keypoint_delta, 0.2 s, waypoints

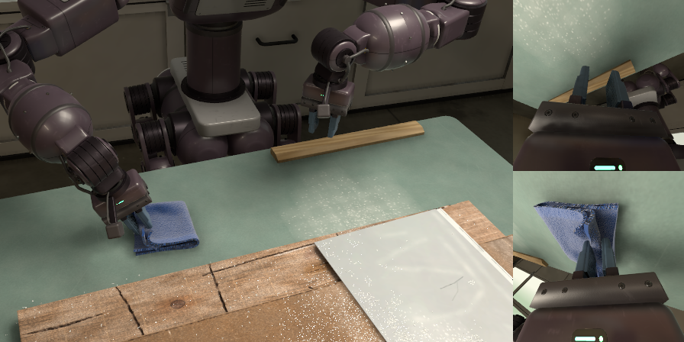R -182 811 916, 40 91 14, -86 42 -28, 14. L 176 702 1115, 0 100 0, -93 0 37, 30. Camera 1546, 3 59 80, 100 -5 0

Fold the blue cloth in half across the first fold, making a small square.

R500500500516492505484508495 L501500500498500499498500499
